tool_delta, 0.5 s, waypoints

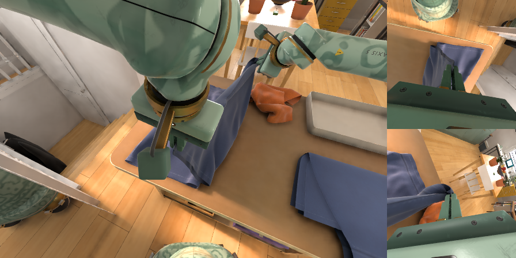R 236 281 511, -2 59 80, 40 -73 55, 2. L -30 249 156, -8 99 12, -91 -12 39, 4. Base. Head 0 53. Camera 462, 0 80 61, 100 0 0

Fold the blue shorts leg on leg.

R469503485497495503501 L499487498500499506502 B505495528 E500500
